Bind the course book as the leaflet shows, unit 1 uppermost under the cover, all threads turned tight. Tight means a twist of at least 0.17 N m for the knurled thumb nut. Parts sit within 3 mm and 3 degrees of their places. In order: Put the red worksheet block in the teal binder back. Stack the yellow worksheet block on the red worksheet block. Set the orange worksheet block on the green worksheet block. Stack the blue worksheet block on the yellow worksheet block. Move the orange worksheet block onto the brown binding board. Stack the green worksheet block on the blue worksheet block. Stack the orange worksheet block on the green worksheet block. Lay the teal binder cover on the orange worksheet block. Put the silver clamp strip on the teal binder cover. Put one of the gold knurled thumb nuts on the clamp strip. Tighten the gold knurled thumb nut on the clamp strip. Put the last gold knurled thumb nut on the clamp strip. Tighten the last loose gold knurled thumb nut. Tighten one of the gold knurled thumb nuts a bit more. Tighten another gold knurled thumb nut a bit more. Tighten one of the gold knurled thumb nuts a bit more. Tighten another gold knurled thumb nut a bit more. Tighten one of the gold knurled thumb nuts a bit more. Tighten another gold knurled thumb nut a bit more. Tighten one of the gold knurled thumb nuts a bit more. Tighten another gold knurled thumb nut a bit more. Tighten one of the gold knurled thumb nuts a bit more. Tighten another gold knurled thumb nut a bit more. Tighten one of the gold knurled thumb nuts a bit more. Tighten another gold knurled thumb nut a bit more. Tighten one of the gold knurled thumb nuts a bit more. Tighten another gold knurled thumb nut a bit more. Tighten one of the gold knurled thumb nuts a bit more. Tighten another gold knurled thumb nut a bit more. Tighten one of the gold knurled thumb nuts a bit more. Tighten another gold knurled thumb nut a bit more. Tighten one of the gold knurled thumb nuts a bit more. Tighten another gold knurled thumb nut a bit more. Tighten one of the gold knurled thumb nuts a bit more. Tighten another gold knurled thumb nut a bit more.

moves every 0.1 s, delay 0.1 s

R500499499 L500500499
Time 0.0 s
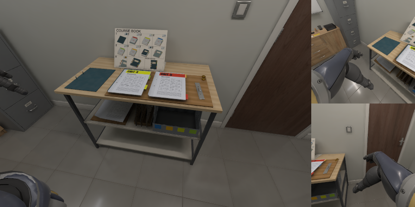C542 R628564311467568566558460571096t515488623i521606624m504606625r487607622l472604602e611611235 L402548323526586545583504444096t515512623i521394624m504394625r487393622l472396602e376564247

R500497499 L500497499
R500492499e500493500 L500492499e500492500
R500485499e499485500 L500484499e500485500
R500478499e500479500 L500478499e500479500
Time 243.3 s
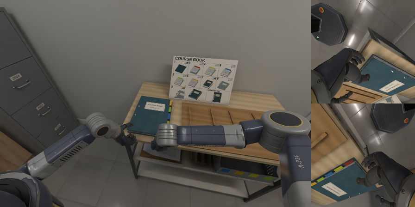C542 R506636340485543589500590456046t515516625i521578626m504578626r488578622l472580610e584570298 L468636347550543576516410540047t515484624i521422625m504422625r487422622l472420609e394606272

R498499484 L498500485
hold
hold
hold
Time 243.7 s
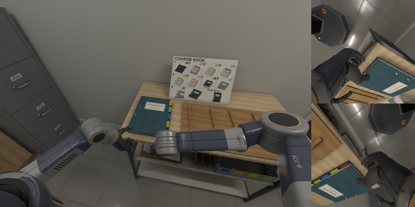C542 R506636335485543589500590456046t515516625i521578626m504578626r488578622l472580610e583571299 L467636342550543575516410540047t515484624i521422625m504422625r487422622l472420609e392607267

L500497509505500501500e497495506
L499495518510499502500e494490509
L500496520509499501500e497491510
L501498517506499500500e498490512
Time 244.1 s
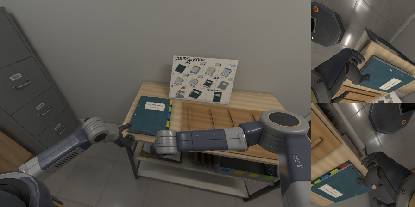C542 R506635335485543589500590456046t515516625i521578626m504578626r488578622l472580610e583571299 L467634349548536580517407531047t515484624i521422625m504422625r487422622l472420609e391603270

L502499511e497489512
L502499506e498490510
L501499503
L501499501
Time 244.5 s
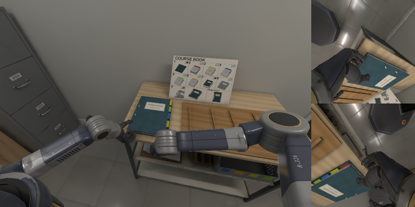C542 R506635335485543589500590456046t515516625i521578626m504578626r488578622l472580610e583571298 L468634352548534581517406529047t515484624i521422625m504422625r487422622l472420609e390600273

L501499501
L501499501
L500499499
L500499495
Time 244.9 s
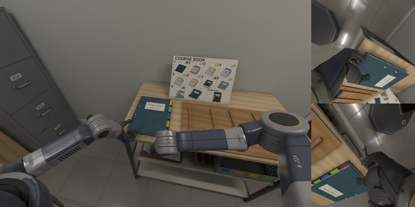C542 R506635335485543589500590456046t515516625i521578626m504578626r488578622l472580610e583571298 L468634353548534581517406529047t515484624i521422625m504422625r487422622l472420609e390600274

L500500487497501500500
L500501479494501500500
L500502476493501500500
L500502477492501499500
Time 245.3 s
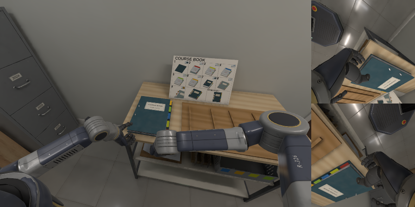C542 R506635335485543589500590456046t515516625i521578626m504578626r488578622l472580610e583571299 L467635346549539578517408536047t515484624i521422625m504422625r487422622l472420609e389598272

L500502485
L501500494498500500500
hold
hold
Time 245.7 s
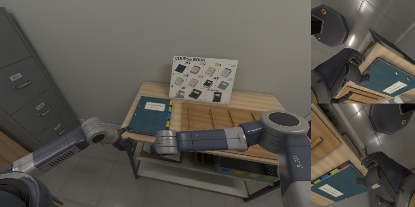C542 R506635335485543589500590456046t515516625i521578626m504578626r488578622l472580610e583571299 L467635342549543575517410540047t515484624i521422625m504422625r487422622l472420609e388598271

R506493501500506505500
R512486503501512512500 L501498499
R519478505502518519500 L501497499
R524473507503523524500 L501497498
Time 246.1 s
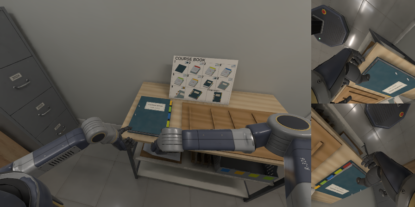C542 R511630337493541591478589459046t515516625i521578626m504578626r488578622l472580610e591573294 L467635342550543575517410540047t515484624i521422625m504422625r487422622l472420609e388598271

R527472510503525526500e535513474 L501496498
R529474511503525526500e534515471 L500495498
R532477511503525526500 L500495499
R534479511503526526500 L500494499
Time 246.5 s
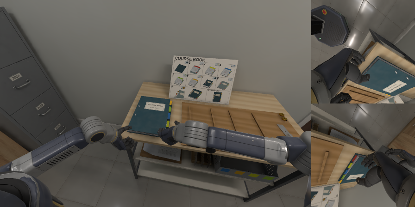C542 R522619341510538592438575476046t515516625i521578626m504578626r488578622l472580610e602577285 L467633342550543575517410540047t515484624i521422625m504422625r487422622l472420609e388597271

R537481512503526526500 L500494498
R539484512503525526500 L500494497
R541487511504525526500 L500493497
R544489510503526526500 L500493498
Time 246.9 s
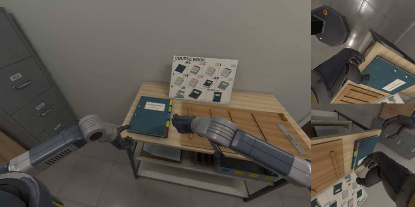C542 R539612346530543586411544509046t515516625i521578626m504578626r488578622l472580610e612589269 L467631341550543575517410540047t515484624i521422625m504422625r487422622l472420609e387596271

R546493509503526526500 L500494498
R546497509503525526500 L500494498
R540502506500521528500 L500493498
R533507502498518530500 L500493498
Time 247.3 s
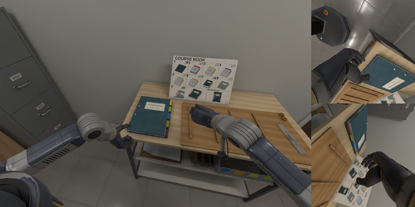C542 R561611350540557572412500548046t515516625i521578626m504578626r488578622l472580610e611608249 L467628341549543575517410540047t515484624i521422625m504422625r487422622l472420609e386595272

R526511499496515532500 L500494497
R521514498495512533500 L500495497
R520515499495510534500e488517476 L500495498
R521516499495510535500e487515478 L500495499
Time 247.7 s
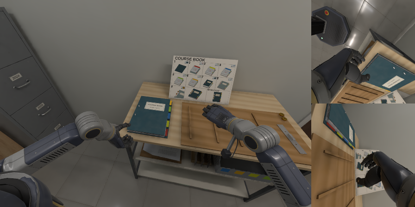C542 R570617350518577561433465565046t515516625i521578626m504578626r488578622l472580610e605617237 L467626340550543575517410540047t515484624i521422625m504422625r487422622l472420609e386594273

R522517500495511534500e485515481 L500496499
R522518500495511533500e484514485 L499497499
R518516500496508527500 L499498499
R513511500498506519500 L500498499
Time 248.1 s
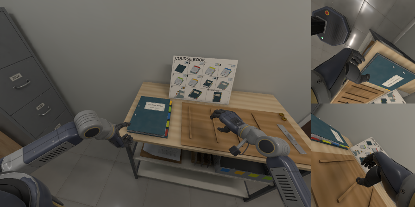C542 R578625350487583555466445576046t515516625i521578626m504578626r488578622l472580610e599623230 L467624340549543575517410540047t515484624i521422625m504422625r487422622l472420609e386593273

R507505500499503510500
R502502500499501503500
R500500499
hold
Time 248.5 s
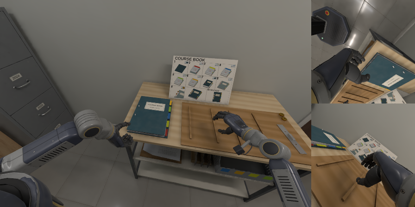C542 R580627350481582554474443578046t515516625i521578626m504578626r488578622l472580610e597624230 L467624340549543575517410540047t515484624i521422625m504422625r487422622l472420609e386593273

hold
hold
L499500499
R499500499
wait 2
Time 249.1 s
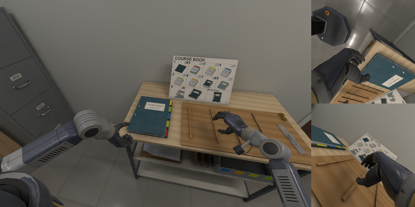C542 R580627350482582554474443578046t515516625i521578626m504578626r488578622l472580610e597624230 L467624340549543575517410540047t515484624i521422625m504422625r487422622l472420609e386593273

hold
Rt500499500i500502500
Rt500493500i501508501m501504500r500494498l500499500
Rt500483501i502515501m501514501r500477487l503484497
Rt500476499i502522499m502523500r501465467l506464482
Rt500479497i502520497m502523499r502471453l506461461
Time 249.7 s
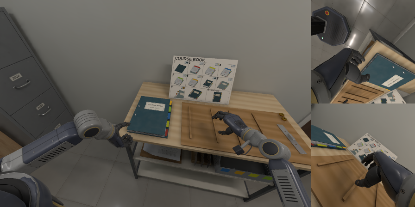C542 R580627350482582554474443578078t515500626i522594627m505592627r488554607l476561605e597624230 L467624340549543575517410540047t515484624i521422625m504422625r487422622l472420609e386593273

Ri501512498r501486463l503477458
Rt500495499r501497482l500496472
Rl500501488
Rr501500498
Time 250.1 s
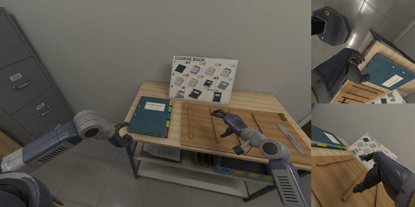C542 R580627350482582554474443578096t515488623i523606624m506606625r490539570l478539562e597624230 L467624340549543575517410540047t515484624i521422625m504422625r487422622l472420609e386593273

Rr500501496l501500497 B500497500
Rr500500498 B501491500
Rr500500498 B502482500
B503472500
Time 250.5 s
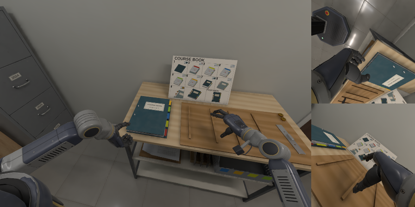C542 R580627350482582554473443578096t515488623i523606624m506606625r490540568l479539560e598624230 L467624340550543575517410540047t515484624i521422625m504422625r487422622l472420609e386593273

B504463499
B506455499
B506448500
B507442500
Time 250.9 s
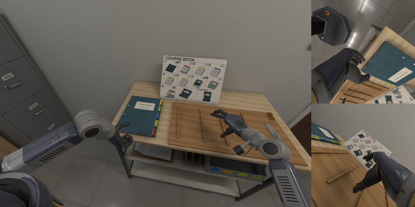C542 R580627350482582554474443578096t515488623i523606624m506606625r490540567l479539559e595624230 L467624340550543575517410540047t515484624i521422625m504422625r487422622l472420609e384593273

R500499499 B507438499
B507435499
B507433499
B508432499
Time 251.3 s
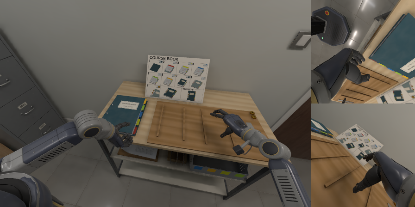C542 R580627350482582554474443578096t515488623i523606624m506606625r490540567l479539559e594624230 L467624340550543575517410540047t515484624i521422625m504422625r487422622l472420609e382593273

B508433499
B508436500
B507440500
B506446500
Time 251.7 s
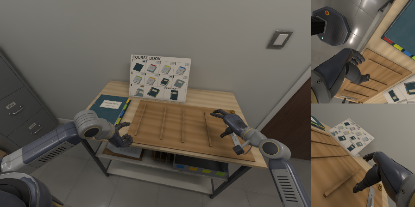C542 R579627350481582554474443578096t515488623i523606624m506606625r490540567l479539559e597624230 L466624340549543575517410540047t515484624i521422625m504422625r487422622l472420609e385593273

B505452499
B505459499
B504468500
B503477500
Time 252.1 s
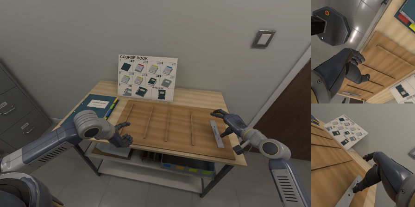C542 R579627350481582554474443578096t515488623i523606624m506606625r490540567l479539559e596624230 L466624340549543575517410540047t515484624i521422625m504422625r487422622l472420609e385593273

B501486500
hold
hold
hold
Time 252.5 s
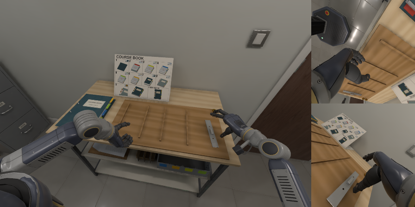C542 R579627350481582554474443578096t515488623i523606624m506606625r490540567l479539559e597624230 L466624340549543576517410540047t515484624i521422625m504422625r487422622l472420609e385593273

hold
hold
hold
hold
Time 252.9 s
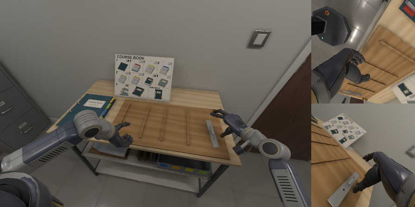C542 R580627350482582554474443578096t515488623i523606624m506606625r490540567l479539559e597624230 L467624340549543575517410540047t515484624i521422625m504422625r487422622l472420609e386593273

hold
R499501500498494497500t500501500i500498500m500498500
R500503501495487494500t500510501i500490501m500490500
R501505502493480491500t500512501i500486501m500488500
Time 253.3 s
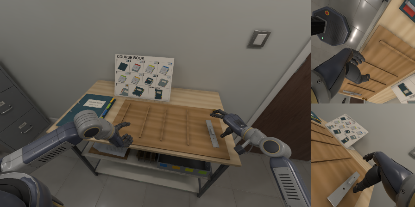C542 R580627350481584551467446577096t515489623i523603625m506605625r490540567l479539559e599623231 L467624340549543575517410540047t515484624i521422625m504422625r487422622l472420609e386593273

R500506503491474488500t500514501i500487500m500488500
R498506503490471487500t500512500i500488500m500488500
R498506503489470487500t500512500i500489500m500488500
R498507503489470487500t500512500i500488500m500488500
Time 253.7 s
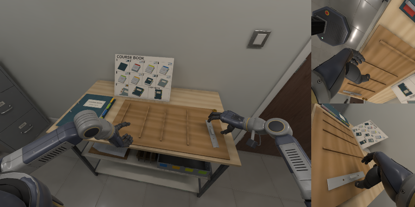C542 R579632351481595527426469560062t515508624i523584625m506586625r490540567l479539559e612607249 L467624340549543575517410540047t515484624i521422625m504422625r487422622l472420609e386593273

R497507503490470487500t500512500i500488500m500488500e503462550
R497507503490470486500t500510500i500488500m500488500e496462551
R497507502490471487500t500509500i500495500m500493500e487466550
R497505501492477490500t500502500i500496500m500495500
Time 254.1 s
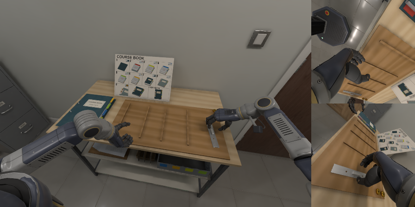C542 R578635352493600506403492523035t515521625i523570625m506572625r490540567l479539559e610591270 L466624340549543575517410540047t515484624i521422625m504422625r487422622l472420609e386593272

R499503501494485492500t500503500m500497500
R500502500497493495500i500497500r500500499
Rt501510498i500495499m500496499r500500498l500500499
R500500498500500500500t501502500i500499500m500499500r500500499l500500501
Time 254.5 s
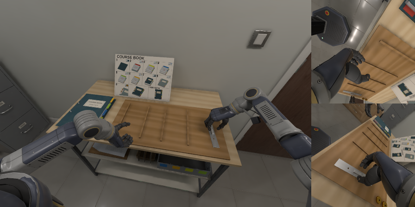C542 R579636352501600500400501509027t515525624i523567625m506568625r490540566l479539559e607587277 L467624340549543575517410540047t515484624i521422625m504422625r487422622l472420609e386593272

Ri500502500l500500501
R500500499t500497501
R500503499m500501500
R500508499
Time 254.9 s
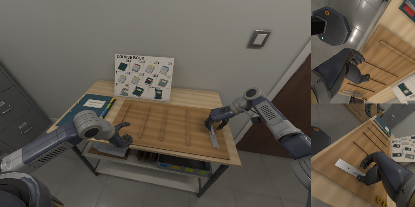C542 R578637352500600500400500509028t515525625i523569625m506568625r490540566l479539560e607587277 L467624340549543575517410540047t515484624i521422625m504422625r487422622l472420609e386593272

R500511499
R500511499
R500509499
R500506499
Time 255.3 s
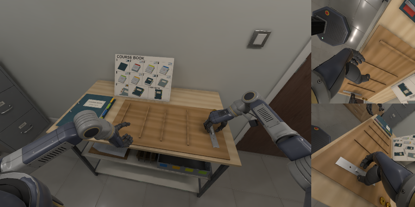C542 R578642352500600500400500509028t515525625i523569625m506569625r490540566l479539560e606589277 L467624340549543575517410540047t515484624i521422625m504422625r487422622l472420609e386593272

R500503499
hold
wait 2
Rt500506500i500495500m500495500
hold
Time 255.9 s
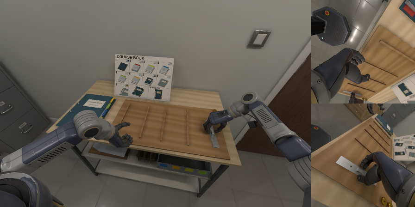C542 R579643352500600500400500509028t515525625i523569625m506569625r490540566l479539560e605590277 L467624340549543575517410540047t515484624i521422625m504422625r487422622l472420609e386593272

Rt500506500i500495500m500495500
Rt500505500i500495500m500495500
Rt500505500i500495500m500495500
Rt500505500i500495500m500495500
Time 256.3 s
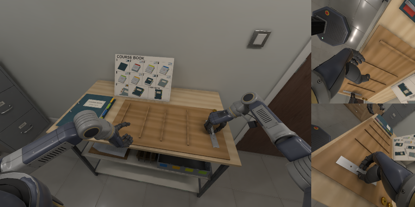C542 R579643352500600500400500509012t515534625i523561625m506561625r490540566l479539560e605590277 L467624340549543575517410540047t515484624i521422625m504422625r487422622l472420609e386593272

Rt500502500m500498500
Rt501510496i499496498m500496498r500501499l500500499
Rt502520492i499492497m500492496r500500497l501500497
Rt502522491i499491496m499491495
